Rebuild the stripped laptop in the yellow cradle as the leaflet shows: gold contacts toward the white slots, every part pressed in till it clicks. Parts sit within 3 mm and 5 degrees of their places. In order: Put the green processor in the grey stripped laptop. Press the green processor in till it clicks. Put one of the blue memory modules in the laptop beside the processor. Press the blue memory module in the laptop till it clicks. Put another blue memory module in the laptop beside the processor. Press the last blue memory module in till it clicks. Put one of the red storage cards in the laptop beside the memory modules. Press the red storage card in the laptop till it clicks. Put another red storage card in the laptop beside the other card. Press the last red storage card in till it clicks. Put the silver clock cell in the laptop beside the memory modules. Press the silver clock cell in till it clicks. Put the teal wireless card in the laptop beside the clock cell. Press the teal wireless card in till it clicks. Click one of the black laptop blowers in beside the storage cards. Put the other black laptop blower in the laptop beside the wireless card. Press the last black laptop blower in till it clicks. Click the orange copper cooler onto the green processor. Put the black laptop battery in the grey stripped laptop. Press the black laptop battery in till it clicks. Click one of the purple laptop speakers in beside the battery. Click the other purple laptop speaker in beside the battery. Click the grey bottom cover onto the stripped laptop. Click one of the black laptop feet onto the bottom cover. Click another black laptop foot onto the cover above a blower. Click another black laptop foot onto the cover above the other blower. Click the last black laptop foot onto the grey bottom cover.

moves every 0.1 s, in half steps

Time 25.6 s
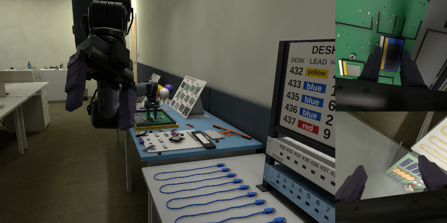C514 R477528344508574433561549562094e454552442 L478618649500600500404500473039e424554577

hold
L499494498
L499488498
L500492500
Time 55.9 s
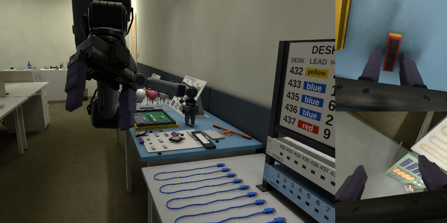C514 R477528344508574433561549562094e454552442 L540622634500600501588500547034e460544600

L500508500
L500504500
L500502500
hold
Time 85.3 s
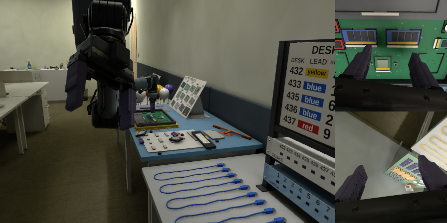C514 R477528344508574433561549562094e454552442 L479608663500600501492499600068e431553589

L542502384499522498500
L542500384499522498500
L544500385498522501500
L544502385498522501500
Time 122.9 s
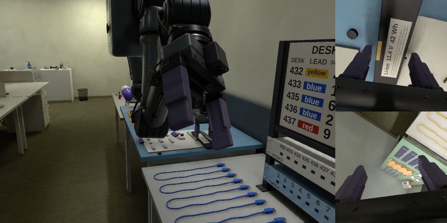C514 R514528323508574433561549562094e491552421 L552616561497600507404499472068e470553565

L500518503
L501508502
L501502502
hold
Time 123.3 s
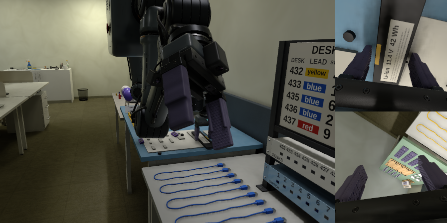C514 R514528323508574433561549562094e491552421 L552619561497600508404499472068e470554563

L500500500502500499480
hold
hold
hold
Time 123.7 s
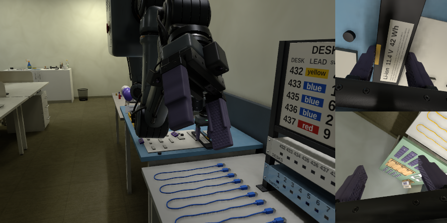C514 R514528323508574433561549562094e491552421 L551619561497600508404500472056e470554563

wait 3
L500500500500500500490
hold
hold
L496492505
L488480514497500500500
L469458532494500499500
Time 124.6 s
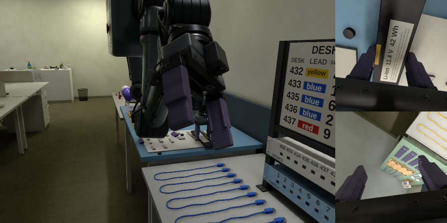C514 R514528323508574433561549562094e491552421 L550617562497600507404500472055e468554565

L447440550492500499500
L428446568492500499500
L419462580492500499500
L416480582
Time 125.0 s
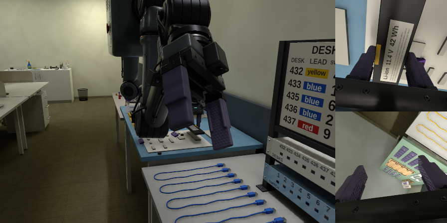C514 R514528323508574433561549562094e491552421 L536606577499600501404500472055e453552572

L414492583497502500500
L414498583499502498500
L414502583
L413502584
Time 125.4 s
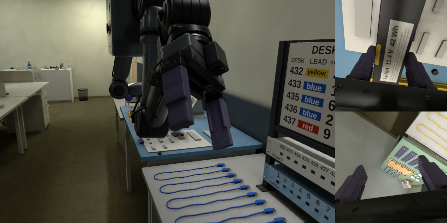C514 R514528323508574433561549562094e491552421 L517605595501600499404500473055e440551563

L414500586
L413500584
L414500583
L413502584
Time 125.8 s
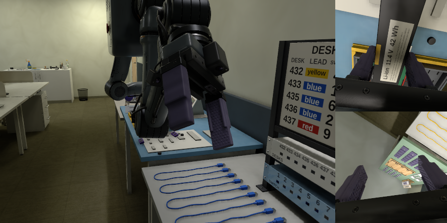C514 R514528323508574433561549562094e491552421 L499605614501600499404500473055e440551553

L413502584
L414500583501500502500e525508514
L414500583501502504500
L414500586500502507500
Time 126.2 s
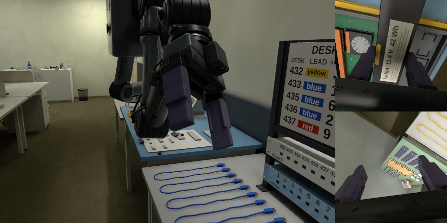C514 R514528323508574433561549562094e491552421 L480605632500600500404499473055e446553555

L413500584498500511500
L418500581498500514500
L422502577496500515500
L441510559495500513500
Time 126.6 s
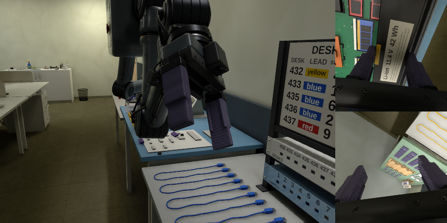C514 R514528323508574433561549562094e491552421 L462605650490599497404490474055e446552569

L461518538497500510500
L480518517499500506500
L493514505
L498508501
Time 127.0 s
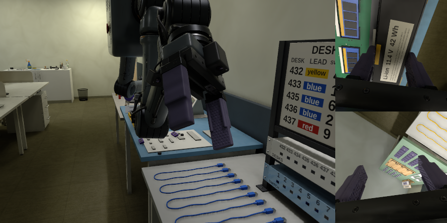C514 R514528323508574433561549562094e491552421 L456609655485599496405485474055e447551574

hold
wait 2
L501500502
L501504502
L500510500500500503500
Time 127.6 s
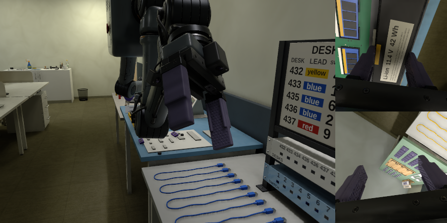C514 R514528323508574433561549562094e491552421 L456610656485599496405485474055e448552574

L502516499
L502516499
L500516500
L500514500
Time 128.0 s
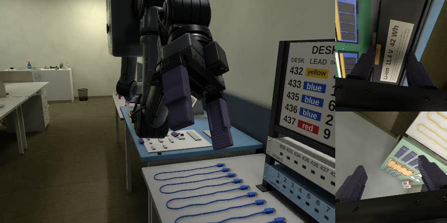C514 R514528323508574433561549562094e491552421 L456614655484599495405484474055e450552573

L501510502
L501506502
L498504501500500500510
L500500500500500500505
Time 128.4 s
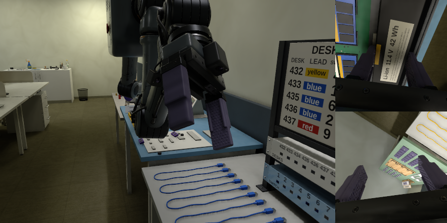C514 R514528323508574433561549562094e491552421 L456616655484599495405484474055e451552573

L500500500
hold
hold
hold
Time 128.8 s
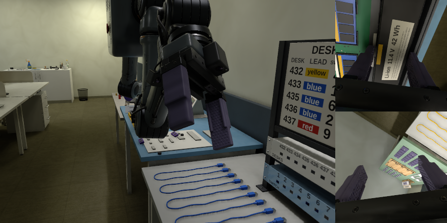C514 R514528323508574433561549562094e491552421 L456616655484599495405484474060e451552573

L500498500
L500490500
L500482500
L500486500
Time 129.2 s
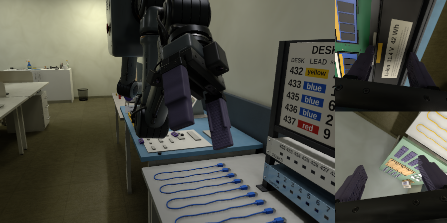C514 R514528323508574433561549562094e491552421 L456614655484599495405483474060e450552573

hold
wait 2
L500500500500500500460
hold
hold
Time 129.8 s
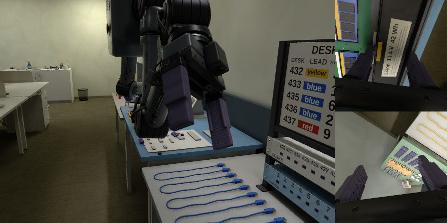C514 R514528323508574433561549562094e491552421 L456613655484599495405483474060e449552574

hold
hold
hold
hold
hold
